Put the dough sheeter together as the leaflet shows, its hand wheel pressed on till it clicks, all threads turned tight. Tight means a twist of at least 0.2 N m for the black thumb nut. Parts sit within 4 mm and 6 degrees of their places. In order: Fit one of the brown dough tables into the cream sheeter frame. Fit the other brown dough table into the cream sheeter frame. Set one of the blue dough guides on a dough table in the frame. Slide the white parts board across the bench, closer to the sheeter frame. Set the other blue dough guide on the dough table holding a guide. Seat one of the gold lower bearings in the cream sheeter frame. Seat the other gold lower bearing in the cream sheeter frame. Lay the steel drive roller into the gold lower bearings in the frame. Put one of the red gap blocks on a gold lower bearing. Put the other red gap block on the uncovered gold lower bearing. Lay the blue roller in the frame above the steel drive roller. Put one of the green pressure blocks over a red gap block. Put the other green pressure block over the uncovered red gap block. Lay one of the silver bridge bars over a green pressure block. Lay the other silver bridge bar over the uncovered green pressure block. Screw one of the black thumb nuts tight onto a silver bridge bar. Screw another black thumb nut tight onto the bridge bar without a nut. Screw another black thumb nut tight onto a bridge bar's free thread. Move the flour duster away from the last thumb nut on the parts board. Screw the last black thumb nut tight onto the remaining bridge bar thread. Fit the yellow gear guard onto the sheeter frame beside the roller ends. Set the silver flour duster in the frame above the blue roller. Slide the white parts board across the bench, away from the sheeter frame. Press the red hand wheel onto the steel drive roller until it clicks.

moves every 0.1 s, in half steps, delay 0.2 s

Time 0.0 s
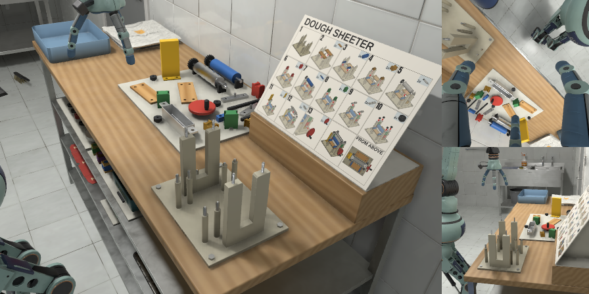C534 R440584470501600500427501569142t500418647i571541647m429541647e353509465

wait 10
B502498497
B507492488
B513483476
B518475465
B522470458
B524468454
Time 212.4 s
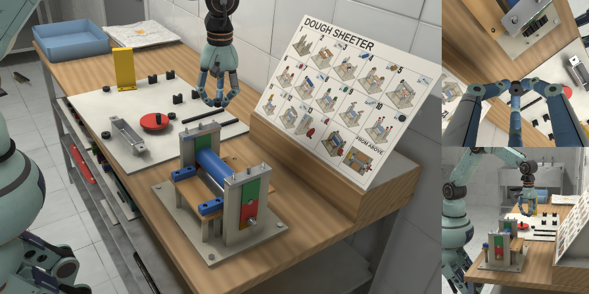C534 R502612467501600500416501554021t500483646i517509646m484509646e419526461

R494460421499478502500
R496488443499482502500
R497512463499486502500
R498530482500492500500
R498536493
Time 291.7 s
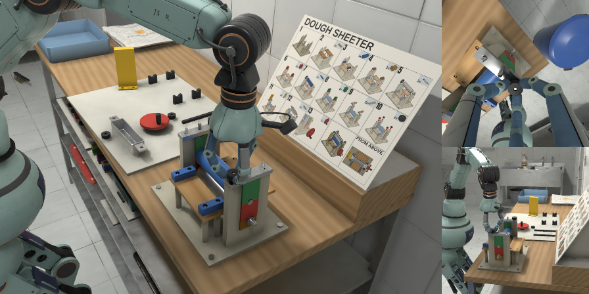C534 R510616398499600500430500428019t500482646i516507646m488511646e432541430

R500500500500500500500i469489480m522475479
hold
R503500499m523474478
hold
Rt500524486i469489480m522474479
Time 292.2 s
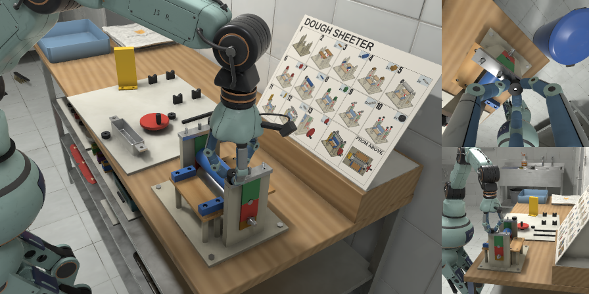C534 R510616398499600500427499431019t500482645i516508646m487510646e431540431

Rt500522488i473488483m523478481
Rt500510495i486496494m511490493
Rt500499500i500500501m499500500
Rt500497500i502501500m498501500
Rt500497500i502502500m497501500
R500502500
hold
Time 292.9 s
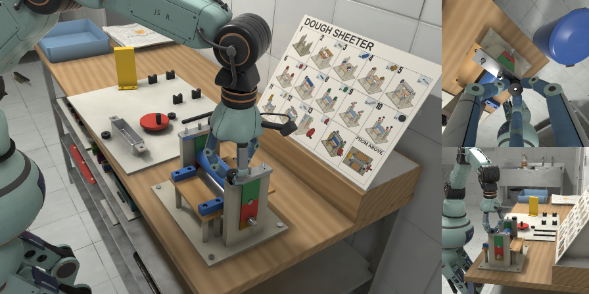C534 R510616398499600500427499431024t500480646i518509647m485513647e431540430

Rt500501500
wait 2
R500480500
R499458502500498500500
R496448509500490500500m499500500
R491452522500480500500t500498500i501501500m497500500
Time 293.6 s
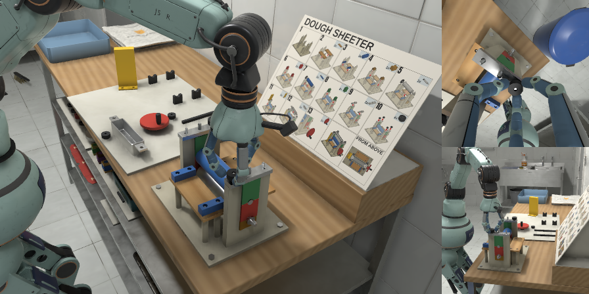C534 R511613398499600500427499431026t500480646i519510647m484513646e431540431

R486462542501464498500t500498501
R481474561501448498500t500498501m497499500
R475486576501434498500t500498501
R471496585501426496500i501501500m498500500
R469504591501422496500m499500500
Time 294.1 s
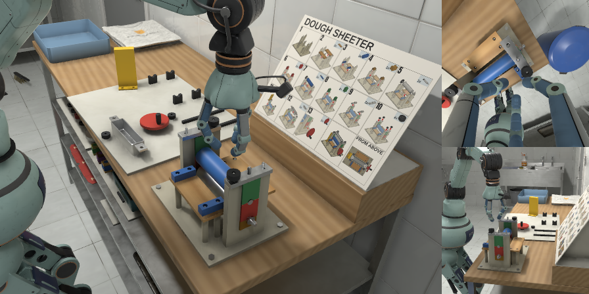C534 R506603411501600500460500408030t500477647i520511647m480512646e424531439

R467506592501420498500t500499500m499500500
R470508589501422498500
R471510587500424496500t500499500m499500500
R470512589499422497500
R470514589499422497500t500499500i501501500m499501500
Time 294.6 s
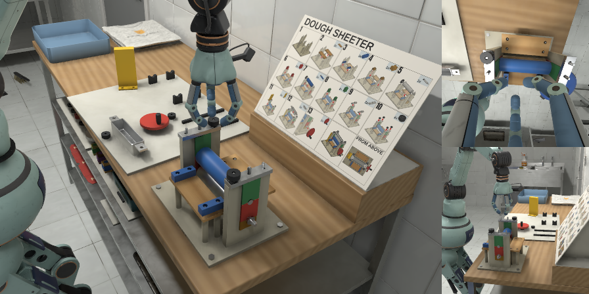C534 R499604434504600501526500403032t500476647i521512647m479512646e412521450

R470520589499420497500
R471526585498422499500
R472532584497422501500
R472538584497422501500t500499500m499500500
R473540582497422501500
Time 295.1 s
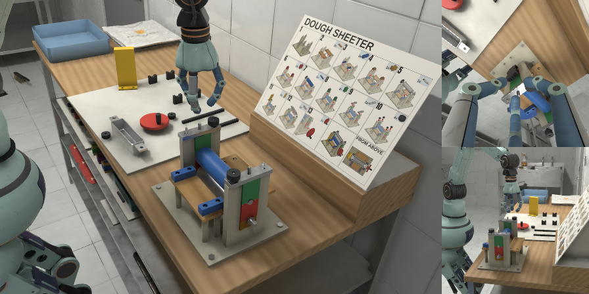C534 R491610458505600501584496446034t500475647i522512647m478513646e406518458

R475542581499422502500
R475544582499422502500
R473544582500422500500t500499500i501501500
R473542582500422500500
R473544582499422502500m499501500
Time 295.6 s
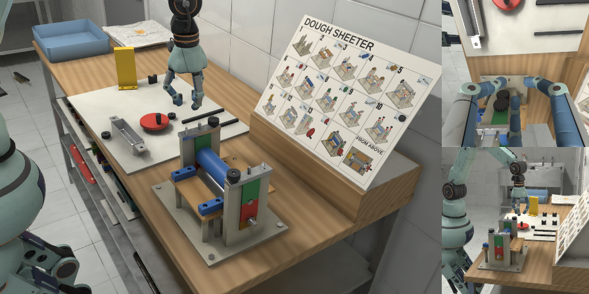C534 R483623483504600501597496525036t500474647i522513647m478513646e406519465

R475544581499422502500
R475544581499422502500
R473544582500420500500
R474544580500422500500
R474546580499422502500
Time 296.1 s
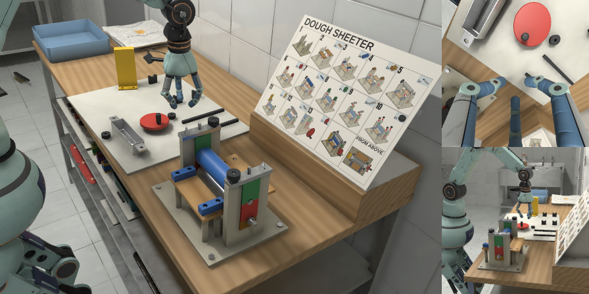C534 R476634503502600501560498580037t500473647i523513647m477513646e410523475

R474546580502422501500
R472548573502424501500
R470550566500428500500
R477542549500444500500
R484530530500462500500
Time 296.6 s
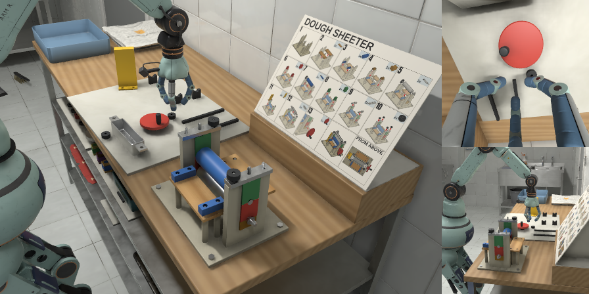C534 R469647524500600501491499600038t500473647i523513647m477514647e413530486

R492516514503480499500
hold
R500500500500500500500
hold
R500500500
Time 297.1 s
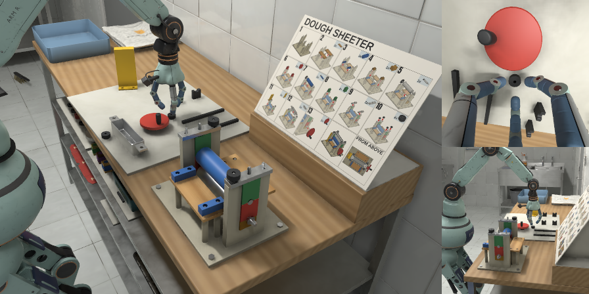C534 R466652530501600501467499594038t500473647i523513647m477514647e414532489

hold
hold
R502516501
R504534501
R502536501
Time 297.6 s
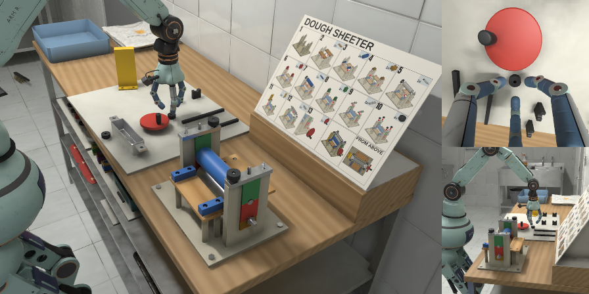C534 R466654530501600501467499594038t500473647i523513647m477514647e415533490

R501526498
R500514500
hold
hold
Rt500505500i496497500m504498500
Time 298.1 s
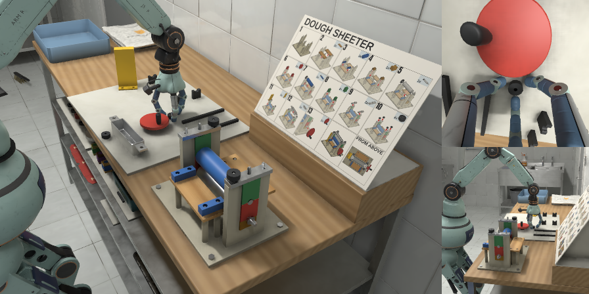C534 R466659530501600501467500594038t500473647i523513647m477514647e417536492

hold
Rt500505500i495497500m504498500
Rt500505500i495497500m504497500
Rt500505500i495498500m504497500
Rt500505500i495497500m504497500
Rt500501499i498499499m501500499
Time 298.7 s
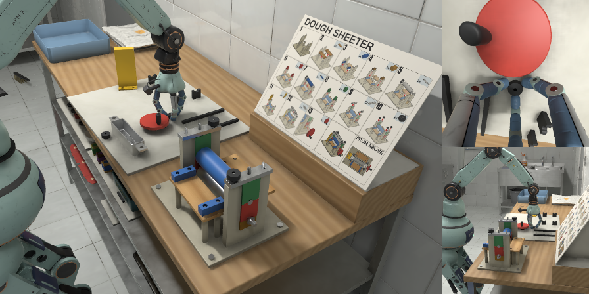C534 R466659530501600501467500594025t500480647i517510647m481511647e417536492

Rt500504498i494496497m505497497
Rt500508496i490494494m509495495
Rt500510496i489493494m511494495
hold
hold
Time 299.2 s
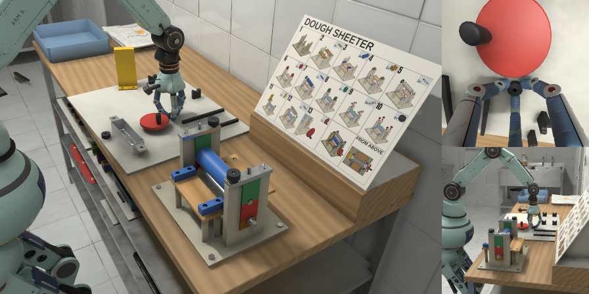C534 R466659530501600501467500594021t500482647i515509646m483510646e417536492

R501480498
R503456497
R508438486500496500500
R512428470500490500500
R518424443500486500500
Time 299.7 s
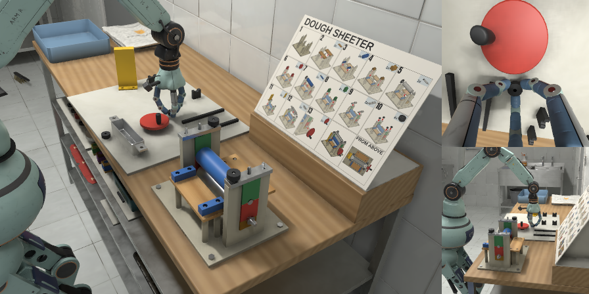C534 R467653530501600501467499594021t500482647i515509646m483510646e414532488

R522422416500480500500
R522426397500476500500
R523432391497474501500
R523436385497472501500
R523438385497472501500
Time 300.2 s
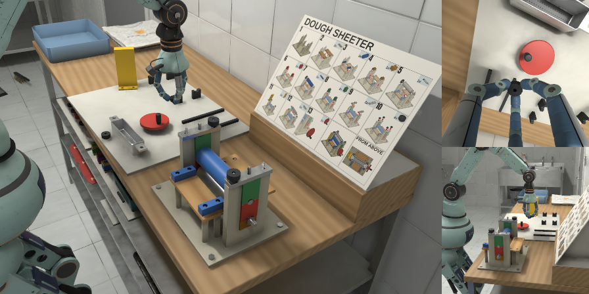C534 R472633509501600501451499587021t500482647i515509646m483510646e406521474

R523440385497474501500
R524440383498474499500
R524440381498472499500
R523440380497472501500
R523444380497472501500
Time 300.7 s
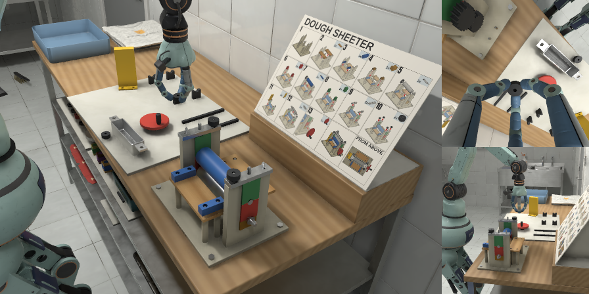C534 R478616477501600501430500572021t500482647i515509646m483510646e400515462

R524448381497472501500i490492495m509493496
R521462395499474502500
R520478409500478500500
R514500435500484500500
R510518457498488499500
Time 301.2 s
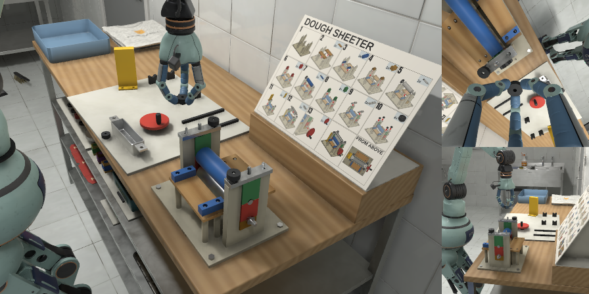C534 R483603446500600500414500552021t500482647i515509646m483509646e401515454

R504534478
R501538492500498500500
R501524498
hold
hold
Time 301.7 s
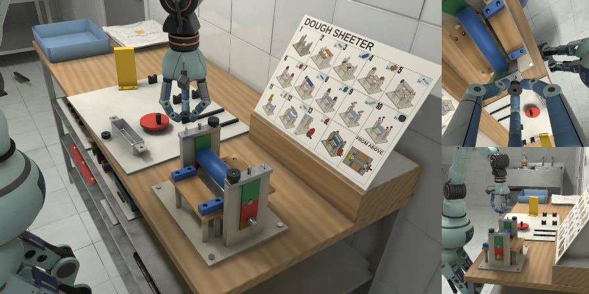C534 R485609438500600500411500545021t500482647i515509646m483509646e405517452

hold
hold
R500504500
R500508500
R502510501
R502510501498498499500
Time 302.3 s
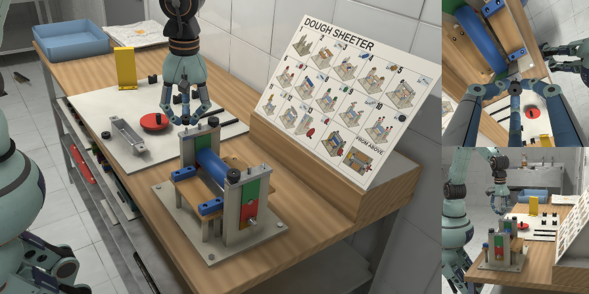C534 R485610438500600500411500545021t500482647i515509646m483509646e405517452

R500510500
R499510502500500500500
R500512500
R500512500
R500510500
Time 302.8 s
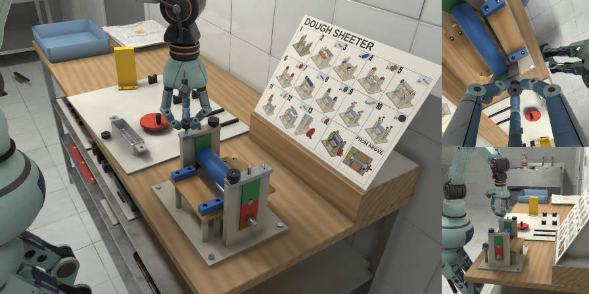C534 R485613438500600500410500544021t500482647i515509646m483509646e406518452

R500510500
R500508500
hold
R500500500
Rt500509496i491492495m510494495
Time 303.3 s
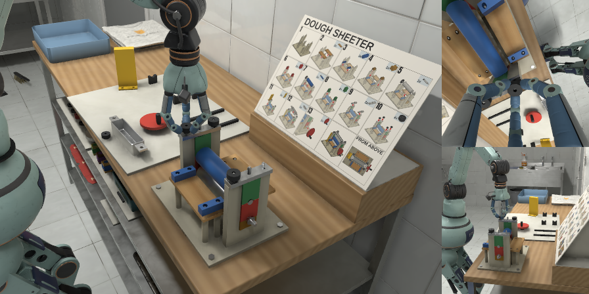C534 R485615438500600500410500544021t500482647i515509647m483510646e407518452

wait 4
R502502501500550500500t500513493i485489491m515491492
R502502501500598500500t500516491i482487488m518489489
R503502499500616500500t500516492i481487488m518488489
R503502499500618500500m517487490
R503500499500620500500m516486490
R503500499499620502500
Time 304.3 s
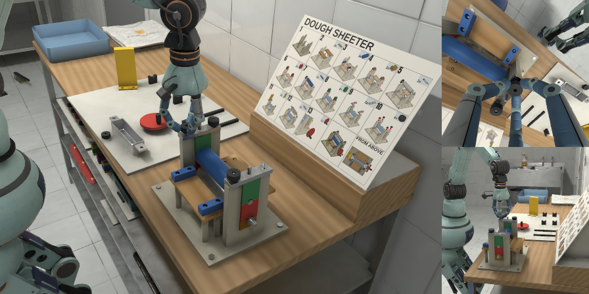C534 R486615438500600500458500591020t500483646i516508646m485511646e407518452

R501502498497618501500
R501502498498618499500
R501502498498616499500
R501502498500618500500i480489488m515486490
R501502498500620500500
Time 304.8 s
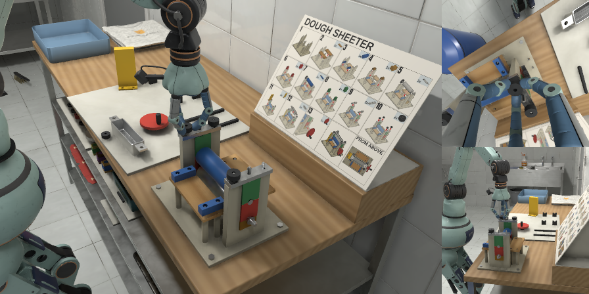C534 R486615438500600500563500577020t500482646i516508646m485510646e407518452

R501502498500620500500
R501502498500616500500
R501502498497616501500
R501502498497620501500
R501502498500618500500
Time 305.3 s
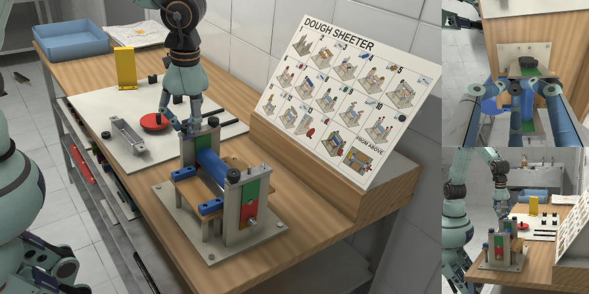C534 R486615438500600500597500478020t500482646i516508646m485510646e407518452

R501502498500616500500
R500502500498618499500
R500502500498620499500m515486491
R500502500500620500500
R500502500500616500500
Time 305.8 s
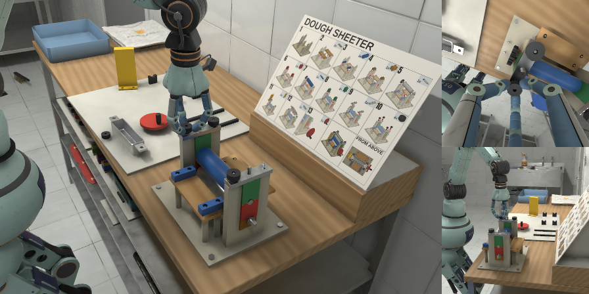C534 R486615438500600500523500403020t500482646i515508646m484509646e407518452

R500502500499616502500
R500502500497618501500
R500502500498620499500
R500502500498618499500i482488489m517486489
R502502501500608500500
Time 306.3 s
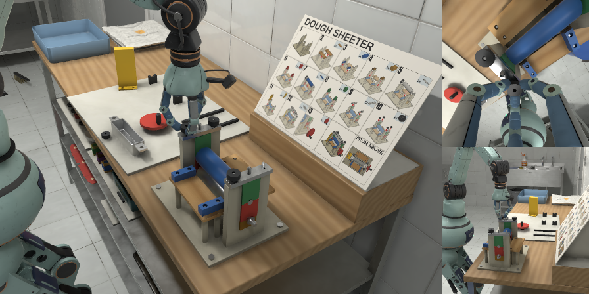C534 R486615438500600500417500445020t500482646i514509646m483509646e407518452

R502502501500568500500
R502502501500526500500
hold
hold
R500500500500500500500
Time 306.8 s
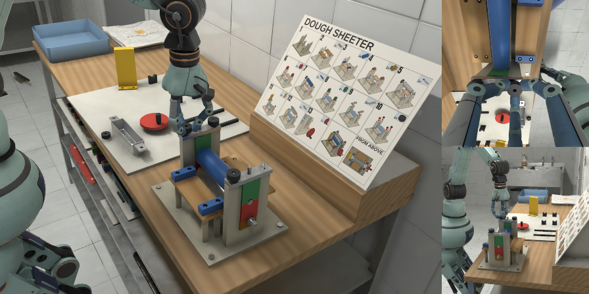C534 R485615438500600500400500494020t500482646i514509646m483509646e407518452

hold
hold
Ri483487489m517487489
Rt500510495i490492494m511492494
Rt500502499i498499499m502498499
Rt500498500i501501500m498501500
Rt500497500i503502500m497502500
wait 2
R502498501500480500500t500499500i502501500
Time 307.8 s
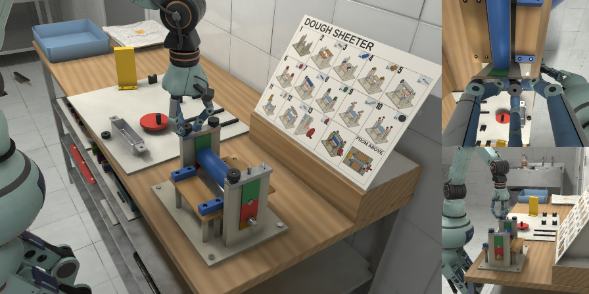C534 R485615438500600500400500494026t500479646i517510646m481510646e407518452

R502488501500436500500
R502484501500398500500t500499500
R500490500500384500500
R500498500502380501500
R500500500502380501500m500501500
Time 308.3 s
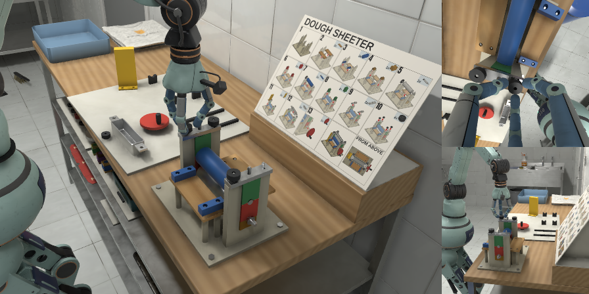C534 R486613438500600500417500444029t500478646i519511646m480511646e406518452

R500500500503382499500
R500500500501382498500
R500500500500382500500
R500500500500382500500
R500500500502382501500
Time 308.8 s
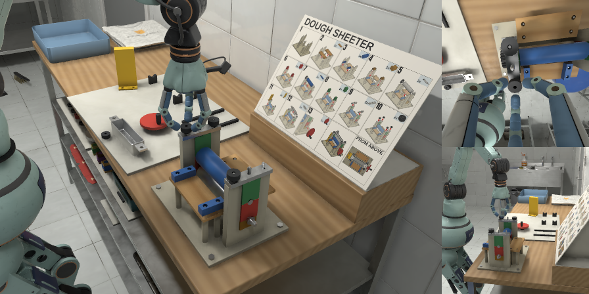C534 R486613438500600500514500401029t500477646i519511646m480512646e406518452

R500500500502382501500
R500500500502380501500
R500500500500382500500
R500500500500380500500
R500500500502382501500
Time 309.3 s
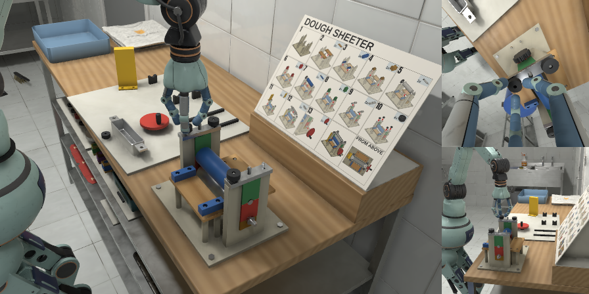C534 R486613438500600500595500469029t500477646i519511646m480512646e406518452

R502500501502382501500
R502500501502382501500
R500500500501382498500
R498500499501382498500
R500500500500382500500
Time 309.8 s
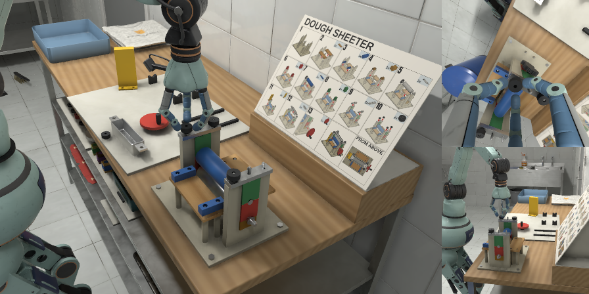C534 R486613438500600500570500572029t500477646i519511646m480512646e406518452

R500500500500382500500
R500500500502380501500
R500500500502380501500
R500504500500382500500
R500512500500382500500
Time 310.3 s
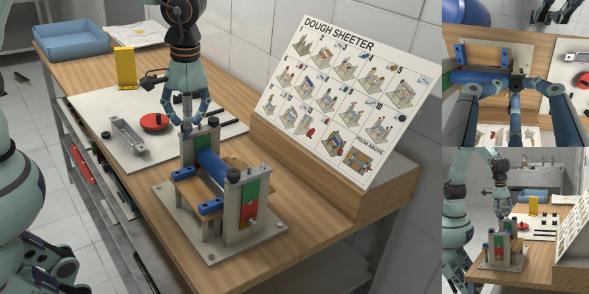C534 R486613438500600500466500594029t500477646i519511646m480512646e407518452

R500514500500398500500t500505500i497498500m504498500
R500508500500446500500
Ri497498500m504498500
Rt500505500i501500500m499500500
Rt500505498i494497497m506496497
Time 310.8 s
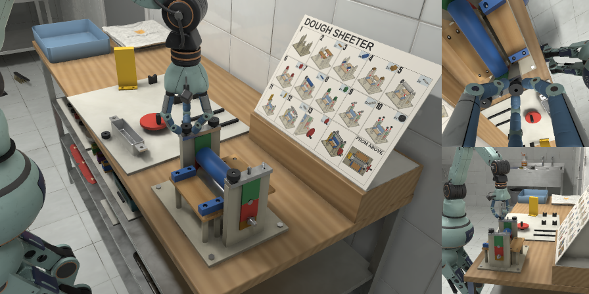C534 R486615438500600500409500541024t500481647i517510646m483510647e407518452

R500502500t500510495i486492493m514492493
Rt500515491i480488488m521488487
Ri481489489m520489488
R500500500500518500500
R500500500500564500500t500514493i482491490m519489489
R500500500500602500500
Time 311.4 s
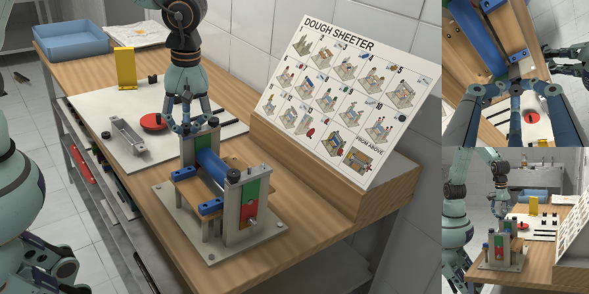C534 R486615438500600500410500543020t500483645i516508645m484510646e407518452

R500500500500616500500t500512494i482493491m516489491
R499500502498620499500t500514493i480493490m518488489
R499500502498620499500
R502500501500620500500
R502500501500620500500
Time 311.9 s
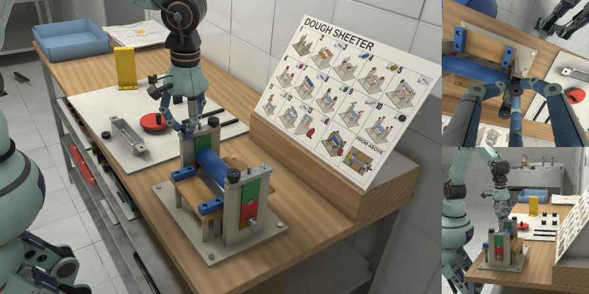C534 R486615438500600500484500599020t500483646i516508645m485510646e407518452

R502500501498618499500
R502500501497616501500
R504500501500618500500
R504500501500620500500
R503500499498620499500
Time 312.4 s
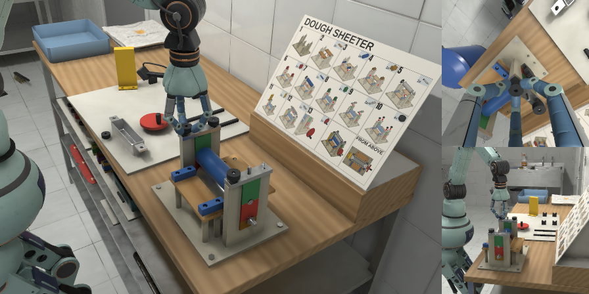C534 R485615438500600500581500558020t500483646i516508645m485510645e407518452

R503500499498618499500i480494490m517488490
R503500499498618499500
R503500499500618500500
R503500497500620500500
R503500497498620499500
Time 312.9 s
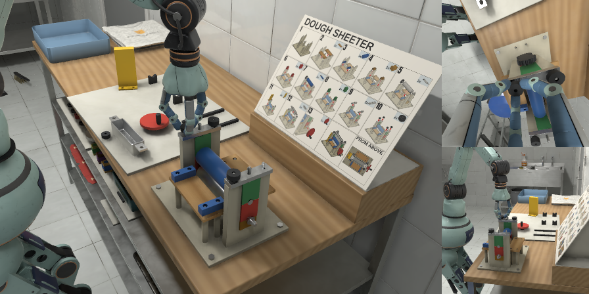C534 R485615438500600500588500453020t500483646i516508645m484509646e407518452

R501500496498620499500
R501500498500620500500
R501500498500618500500
R501500498497618501500
R501500498497618501500
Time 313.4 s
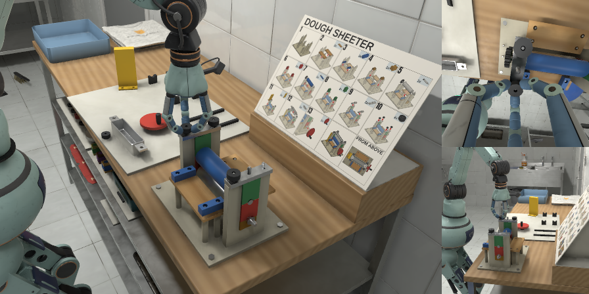C534 R486616438500600501496501400020t500483646i515508645m483509646e407518452

R499500497498618499500i481494491m519489489
R499500497500620500500
R498500499500618500500
R500500500498600499500
R500500500498556499500
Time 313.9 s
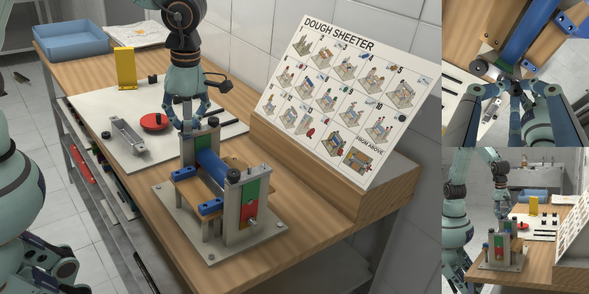C534 R486616438500600500405500470020t500483646i515509645m483509646e407518452

hold
hold
Rt500512494i484494492m517491491
Rt500505498i493498497m507496497
Rt500499500i501500500m499500500
Rt500497500i502501500m498501500
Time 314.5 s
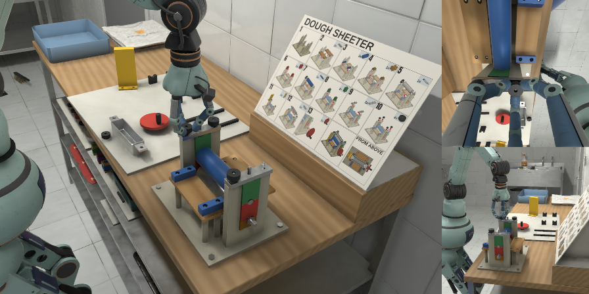C534 R486615438500600500400500494022t500482646i516509646m483509646e407518452

Ri502501500m498501500
hold
R500500500502498501500
R500494500502460501500t500499500
R500486500500412500500
R498486499500388500500t500499500i501501500
R500494500500384500500t500499500
